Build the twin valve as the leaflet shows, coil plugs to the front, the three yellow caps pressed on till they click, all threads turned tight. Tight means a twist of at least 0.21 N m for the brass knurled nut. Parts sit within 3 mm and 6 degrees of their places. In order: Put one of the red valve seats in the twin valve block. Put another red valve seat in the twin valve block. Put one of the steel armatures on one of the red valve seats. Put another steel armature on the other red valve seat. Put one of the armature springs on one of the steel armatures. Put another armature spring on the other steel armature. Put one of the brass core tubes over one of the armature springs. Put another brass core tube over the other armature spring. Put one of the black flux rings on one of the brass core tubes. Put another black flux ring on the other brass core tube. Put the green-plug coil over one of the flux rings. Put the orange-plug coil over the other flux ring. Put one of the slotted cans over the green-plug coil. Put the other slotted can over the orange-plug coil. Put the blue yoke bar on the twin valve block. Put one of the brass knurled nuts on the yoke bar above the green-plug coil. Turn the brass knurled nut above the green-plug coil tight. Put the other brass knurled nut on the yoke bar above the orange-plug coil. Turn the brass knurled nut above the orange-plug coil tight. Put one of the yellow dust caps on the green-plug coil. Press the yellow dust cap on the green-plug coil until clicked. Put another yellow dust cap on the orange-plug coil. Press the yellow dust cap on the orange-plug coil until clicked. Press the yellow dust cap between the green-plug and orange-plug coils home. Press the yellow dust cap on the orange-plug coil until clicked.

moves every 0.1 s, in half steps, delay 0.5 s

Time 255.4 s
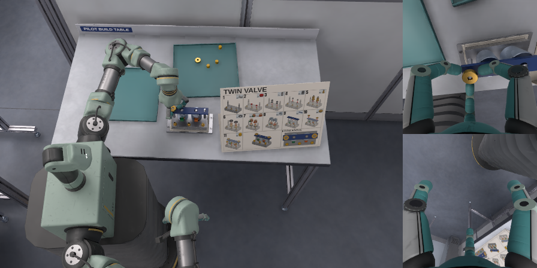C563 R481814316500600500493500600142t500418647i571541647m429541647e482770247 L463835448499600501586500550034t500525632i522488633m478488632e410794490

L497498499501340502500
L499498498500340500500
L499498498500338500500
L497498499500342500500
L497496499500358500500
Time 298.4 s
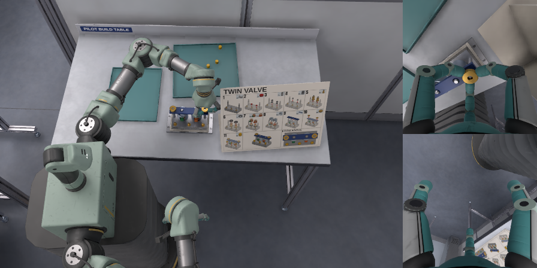C563 R481814316500600500493500600142t500418647i571541647m429541647e481770247 L496835446500600501594500466022t500520632i517491632m484491632e436783481

hold
Lm512508491
hold
Lt500494497i491506494m509506494
Lt500498499i497502498m503502498
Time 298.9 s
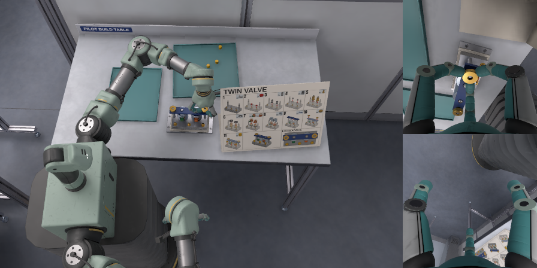C563 R481814316500600500493500600142t500418647i571541647m429541647e481770247 L496835446501600501566500425022t500520632i517491632m484491632e435782482

Lt500501500i501500500m500499500
Lt500502500i501499500m498499500
Lt500503500i502499500m497499500
Lt500504500i503499500m497499500
L497498499i502499499
hold
Li501499500m498499500
Lm498499500
Li501499501
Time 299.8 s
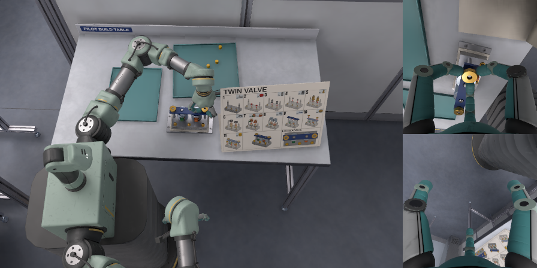C563 R481814316500600500493500600142t500418647i571541647m429541647e481770247 L496834446501600501565500424029t500523632i520489632m481490632e435781482

Lm499499500
L497496499499496498500
L497496499499474498500
L499496498500446500500
L499498496500408500500
L499498496500380500500
L499498498502362499500
L499496498500354500500
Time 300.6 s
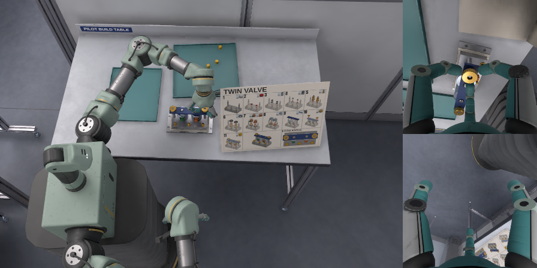C563 R481814316500600500493500600142t500418647i571541647m429541647e481770247 L496835446501600501566500425034t500526632i522488632m478488632e435781482

L499496498500350500500
L499496498500348500500
L497496499500348500500e511512496
L497498499500348500500
L497498499500348500500
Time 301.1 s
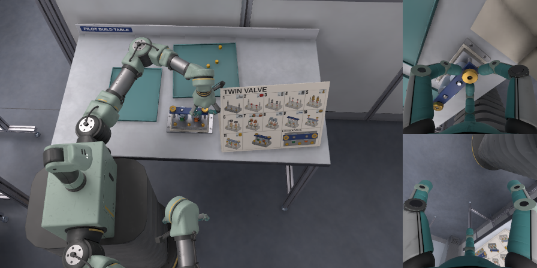C563 R481814316500600500493500600142t500418647i571541647m429541647e481770247 L496835446501600501598500478035t500526632i522488632m478488633e436784481

L499498498500348500500
L499498496501348502500
L499496498500348500500
L497496497500348500500
L497496499500348500500
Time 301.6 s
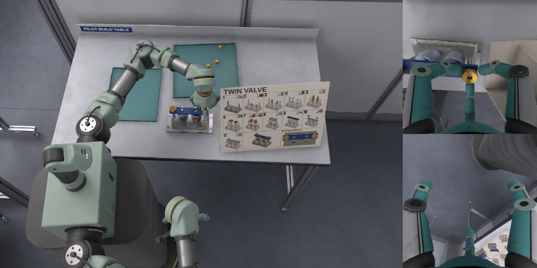C563 R481814316500600500493500600142t500418647i571541647m429541647e481769247 L496834446499600501579500561035t500526632i522488632m478488633e437786481

L497496497500348500500
L497498499500348500500
L497498499500348500500
L497498499500352500500
L499496496500368500500
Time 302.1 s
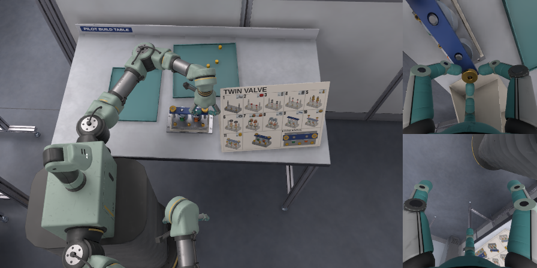C563 R481814316500600500493500600142t500418647i571541647m429541647e482769247 L496835446499600500484500599035t500526632i522488632m478488633e438791481

L499496496500390500500
L499496496500426500500
L497498499
hold
hold
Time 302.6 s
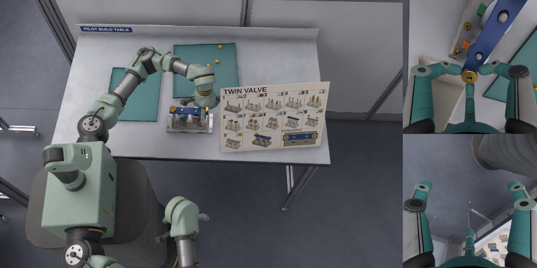C563 R481814316500600500493500600142t500418647i571541647m429541647e481769247 L496835446499600499410500543035t500526632i522488632m478488633e438796481

hold
hold
Lt500496500i496502500m504502500
Lt500495500
Li496502500m504502500
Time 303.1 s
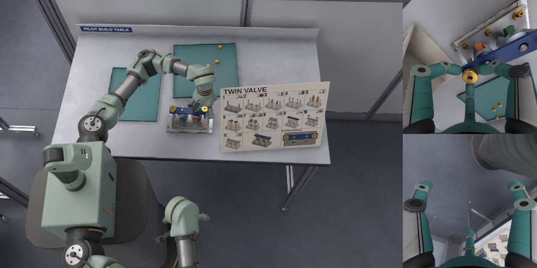C563 R481814316500600500493500600142t500418647i571541647m429541647e481769247 L496835446500600498400500504035t500526632i522488632m478488633e438797480

Lt500497500i496502500m504502500
Lt500497500i499500500m504502500
Lt500501500i499501499m501500499
Lt500498498i494504496m506503496
Lt500494496i489506493m510506493
L499496496500504500500
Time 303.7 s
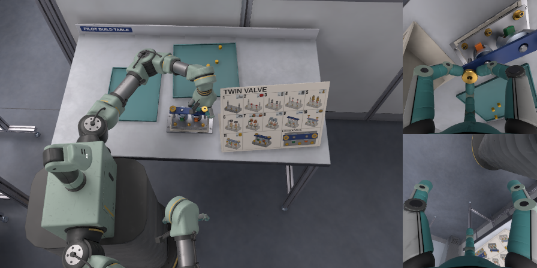C563 R481814316500600500493500600142t500418647i571541647m429541647e481769247 L496835446500600498400500504027t500521632i518489633m481489633e438797480

L497496497500526500500
L497496497500554500500m508505495
L497496497500590500500
L497496499500618500500i492506495
L497496499500636500500
L497496499500646500500
L497496499500650500500
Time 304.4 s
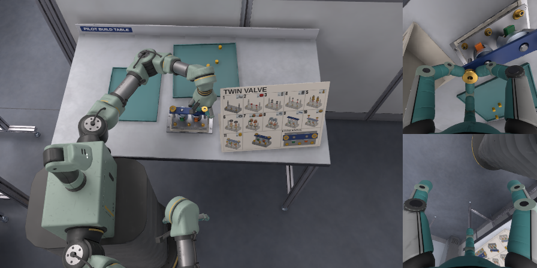C563 R481814316500600500493500600142t500418647i571541647m429541647e481769247 L496835446499600498400500509022t500520632i516490632m484491632e438797480

L497496499500652500500t500494496i491507493m511504493
L497496499500652500500t500493495i489508492m512505492
L497496499499652498500t500492495i488508491m513506491
L497496499499650498500
L499496498499650498500m513506492
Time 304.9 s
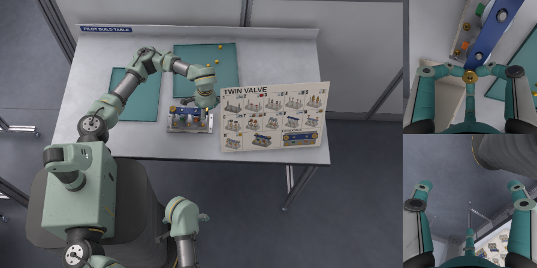C563 R481814316500600500493500600142t500418647i571541647m429541647e481769247 L496835446498600499435499576022t500520632i516490632m483492632e438792481

L499496498500650500500
L499494498500652500500
L499494498500652500500t500494497i490507494m511505494
L499496498500652500500t500493496i489508492m512506492
L499496498500652500500t500492496i488509492m513506492
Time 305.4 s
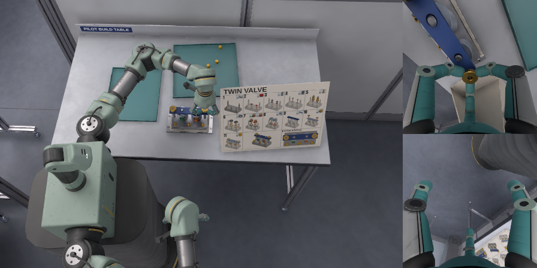C563 R481814316500600500493500600142t500418647i571541647m429541647e481769247 L496835446498600500516500599022t500519631i516491632m484491631e437789481

L499496498500652500500i488509491
L499496498500652500500
L499496498499648498500
L499496498499632498500
L499496498499610498500
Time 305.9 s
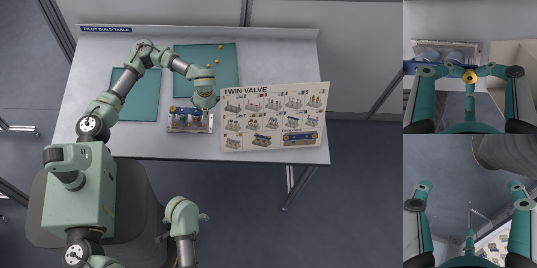C563 R481814316500600500493500600142t500418647i571541647m429541647e482769247 L496835446499600501590500543022t500519631i516490632m484491632e437785481

L499496498500574500500
hold
hold
hold
hold
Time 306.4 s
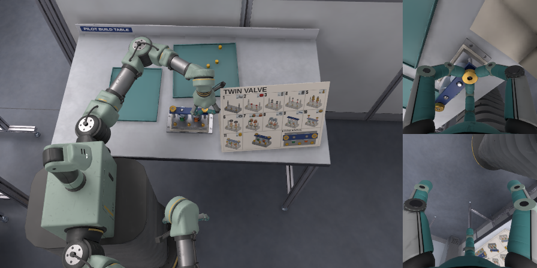C563 R481814316500600500493500600142t500418647i571541647m429541647e482769247 L496835446501600501583499444022t500519631i516491632m484491632e435782482

hold
Lt500494497i491506494m510505494
Lt500498499i497502498m504502498
Lt500501500i501500500m499500500
L499496496t500502500i502499500m499499500
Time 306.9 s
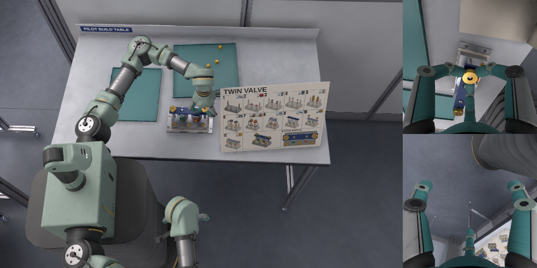C563 R481814316500600500493500600142t500418647i571541647m429541647e482769247 L496835446501600500567500425022t500519631i516491632m484491632e435781482

Lt500503500i503499500m498498500
Lt500504500i503499500m498498500
Lm498499500
hold
Li502499500m498499500
hold
Lt500501501
hold
L497496499500496500500
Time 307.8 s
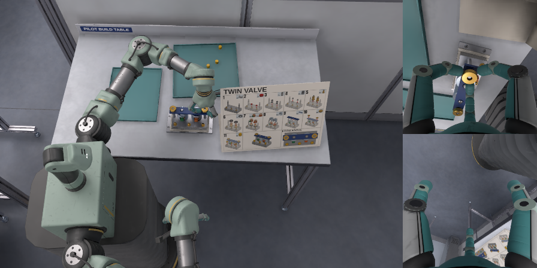C563 R481814316500600500493500600142t500418647i571541647m429541647e482769247 L496835446501600501567500426032t500525632i521488632m479488632e435781482

L497496499500474500500
L497496499500446500500
L497498499502410499500
L499498498502380499500
L499496496502362499500
L499496496500352500500
L499496496500350500500
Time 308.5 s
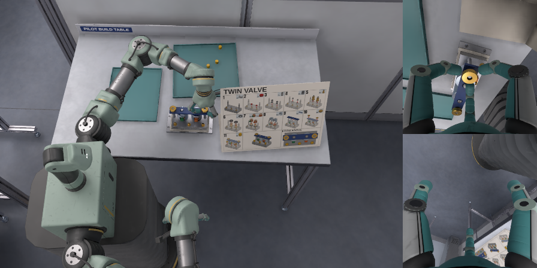C563 R481814316500600500493500600142t500418647i571541647m429541647e482769247 L496835446501600501573500432034t500526633i522488632m478488632e435781482

L497498499500348500500
L497498499500348500500
L497498499500348500500
L497496499500348500500
L499496498500348500500
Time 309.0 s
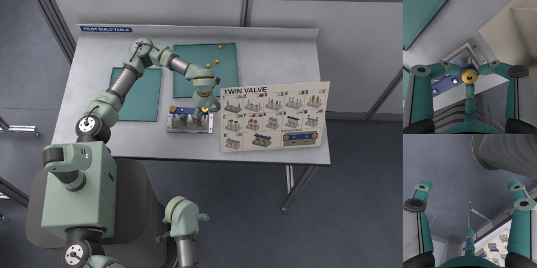C563 R481814316500600500493500600142t500418647i571541647m429541647e481769247 L496835446500600502600500509035t500526633i522488632m478488632e436784481

L499496498500348500500
L497498499500348500500
L497498499500348500500
L497498499500348500500
L497498497501348502500
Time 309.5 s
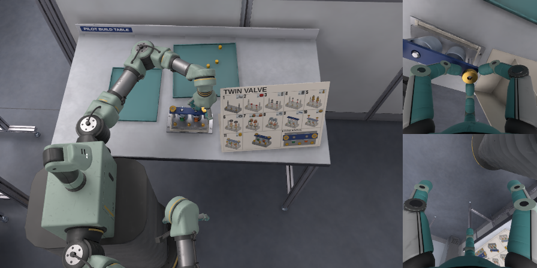C563 R481814316500600500493500600142t500418647i571541647m429541647e481769247 L496835446499600501549500587035t500526633i522488632m478488632e437788481

L499496496501348502500
L499496496501348502500e509522494
L499496498500350500500
L497498499500368500500
L497498499500390500500
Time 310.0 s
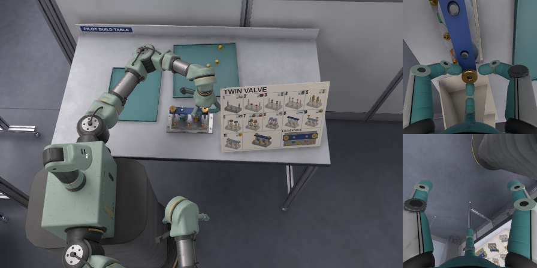C563 R481814316500600500493500600142t500418647i571541647m429541647e481769247 L496835446499600499455500589035t500526633i522488632m478488632e438792481

L497498499500428500500
hold
L497496497502482499500
L497496497
hold
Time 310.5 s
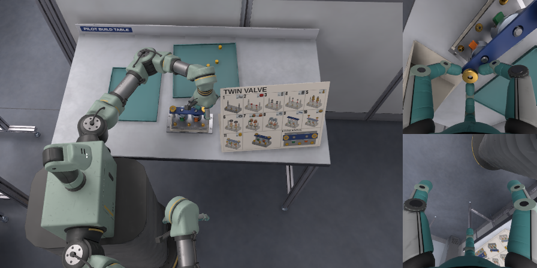C563 R481814316500600500493500600142t500418647i571541647m429541647e482769247 L496835446499600498403499526035t500526633i522488632m478488632e438796480

L497496499500500500500
Lt500495500i497502500m504502500
Lt500494500i496502500
Lm504502500
Lt500496500i496502500m504502500
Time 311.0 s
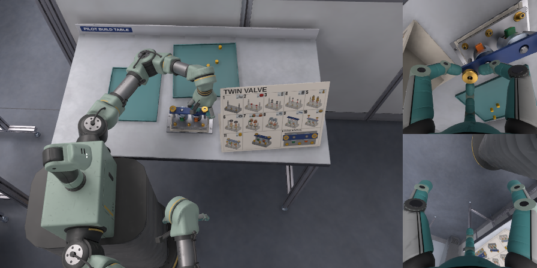C563 R481814316500600500493500600142t500418647i571541647m429541647e482769247 L496835446499600499400499501035t500526633i522488632m478488632e438798480

Lt500502500i496502500m504502500
Lt500500499i498501499m502501499
Lt500495496i493504495m507504495
Lt500491494i488507491m512507491
L497498497500504500500t500493496i490505493m510505493
L499496496500526500500i491505495m509505495
L499496496500554500500t500495497
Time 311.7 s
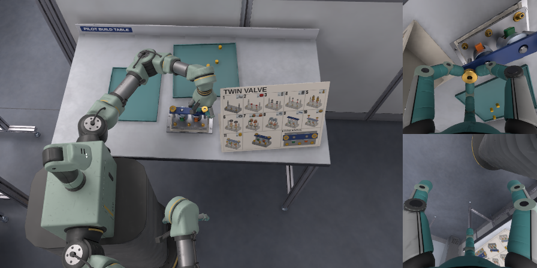C563 R481814316500600500493500600142t500418647i571541647m429541647e482769247 L496835446499600498400499501025t500521633i518490633m483490633e438797480

L499496496500592500500
L497496499500620500500
L497496499500638500500
L497496499500646500500
L497496499499650498500
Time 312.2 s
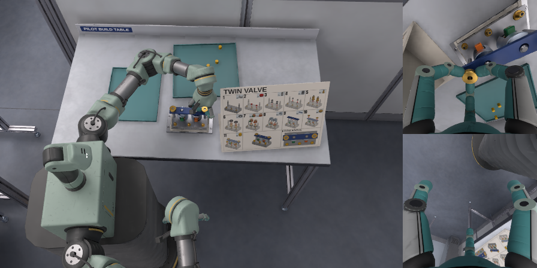C563 R481814316500600500493500600142t500418647i571541647m429541647e482769247 L496835446499600498401499510022t500520632i516490632m483491632e438797480

L497496499499652498500
L497496499499652498500t500493496i490506493m511505493
L497496499500652500500t500492496i489507493m512505492
L497496499500652500500t500491495i488507491m514506491
L499496498500652500500
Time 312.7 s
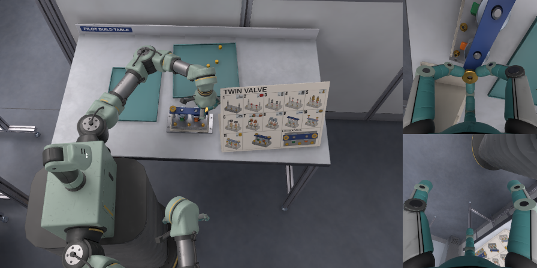C563 R481814316500600500493500600142t500418647i571541647m429541647e482769247 L496835446498600499433499574022t500520631i516490632m483491632e438793481

L499496496500652500500m513507491
L497496497500652500500
L497496499500652500500
L497496499500652500500
L497496499500652500500
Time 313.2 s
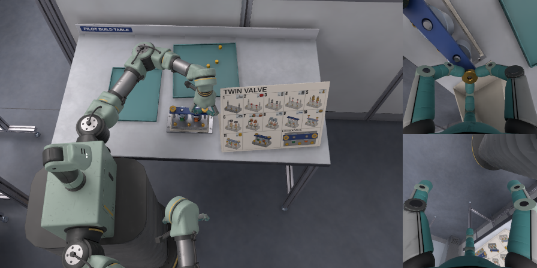C563 R481814316500600500493500600142t500418647i571541647m429541647e482769247 L496835446498600501534500594022t500519631i517490632m484490632e437788481

L497496499499654498500
L497496499499654498500
L497496499499650498500
L499496498500632500500
L499496498500610500500
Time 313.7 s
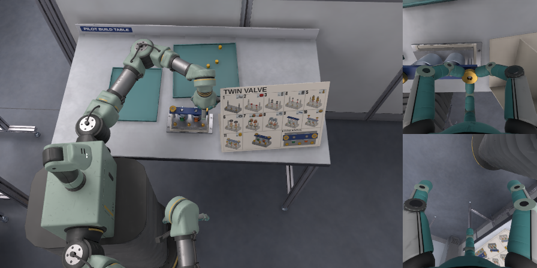C563 R481814316500600500493500600142t500418647i571541647m429541647e482769247 L496835446499600501594500534022t500519631i516490631m484491632e437785481

L499496498500574500500
Lt500495498i492505496m509504495
Lt500494497i490505495m511505494
Lt500493496i489506493m512505492
Lt500495497i491505495m510504494
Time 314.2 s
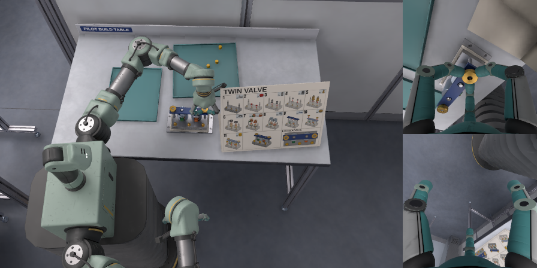C563 R481814316500600500493500600142t500418647i571541647m429541647e482769247 L496835446501600501583500444022t500519631i516491631m484491632e435782482

hold
Lt500496498i494504496m507503496
Lt500499499i498501499m503501499
Lt500501500i501500500m499500500
Lt500502500i501499500m499499500
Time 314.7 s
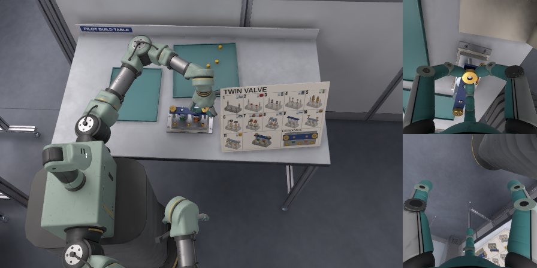C563 R481814316500600500493500600142t500418647i571541647m429541647e482769247 L496835446501600500567499426023t500520632i517490632m483490632e435781482

Lt500503500i502498500m498499500
Lt500504500i503498500m497498500
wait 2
Li502500500m499499500
hold
Li501500500m499500500
Lm499500500
L497496497502496499500
L497496497502474499500
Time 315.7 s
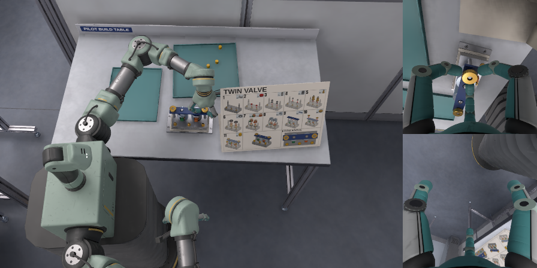C563 R481814316500600500493500600142t500418647i571541647m429541647e482769247 L496835446501600500567500426034t500525632i522488632m479488633e435781482

L497496497500446500500t500501501
L497496499500408500500
L499498498500380500500
L499498498500362500500
L499498496500354500500
L497498499500350500500
L497496499500348500500
L497496499500348500500
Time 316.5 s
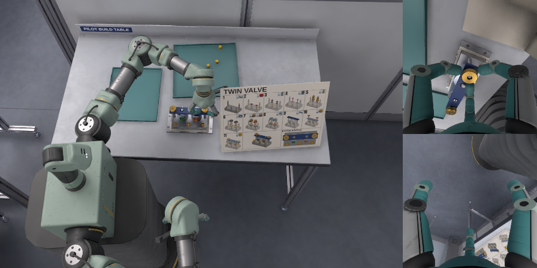C563 R481814316500600500493500600142t500418647i571541647m429541647e482769247 L496835446501600501581500441034t500526633i522488632m478488633e435782482

L499496498500348500500
L499496498500348500500
L499498498500348500500
L497498499501348502500
L497498497501348502500
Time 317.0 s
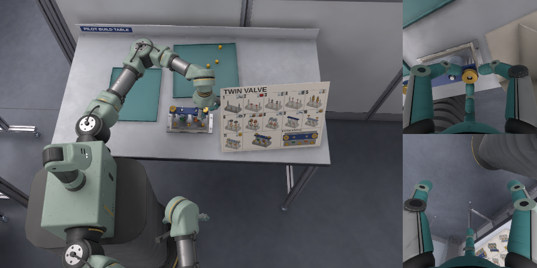C563 R481814316500600500493500600142t500418647i571541647m429541647e482769247 L496835446500600501593500537035t500526633i522488632m478488633e437786481

L497498497501348502500
L497498497500348500500e506518498
L499496498502348499500
L499496498502348499500
L497496499500348500500
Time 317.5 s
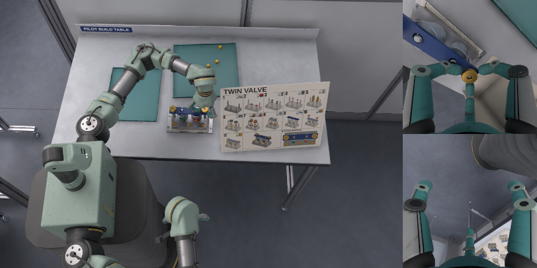C563 R481814316500600500493500600142t500418647i571541647m429541647e482769247 L496835446498600500521500598035t500526633i522488632m478488633e438790481

L497496499500350500500
L497498499500366500500
L497498497500390500500
L497498497500428500500
L497496497500460500500
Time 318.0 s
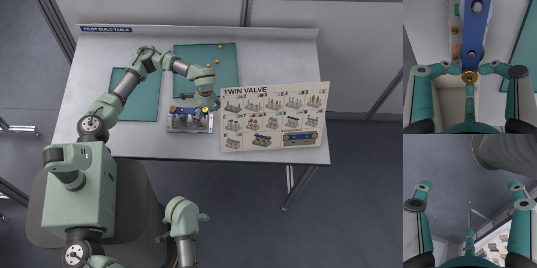C563 R481814316500600500493500600142t500418647i571541647m429541647e481770247 L496835446498600499438500579035t500526633i522488632m478488633e438792481

hold
hold
L499498498
hold
Lt500495500i497502500m504502500
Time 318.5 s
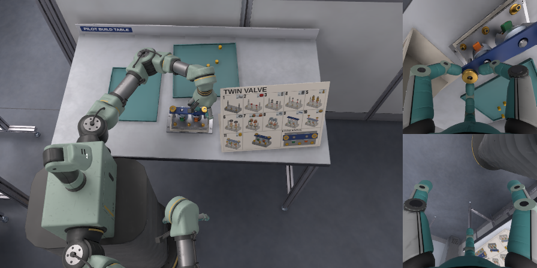C563 R481814316500600500493500600142t500418647i571541647m429541647e481769247 L496835446499600498400499506035t500526633i522488632m478488633e438797480

Li496502500
Lt500495500i496502500m504502500
Lt500496500i496502500m504503500
Lt500502500i496502500m504503500
Lt500500498i498501498m503501498
Lt500495496i493504495m508504494
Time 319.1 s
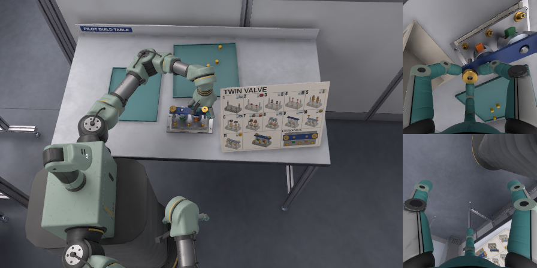C563 R481814316500600500493500600142t500418647i571541647m429541647e481770247 L496835446499600498400499501031t500523633i520488632m480488633e438797480

Lt500490494i488507491m512507490
L497496497500504500500t500490495i486507491m513508491
L497494497500526500500
L497494497500554500500i487507492
L497494499500592500500i488507492m513507492
L497494499499620498500
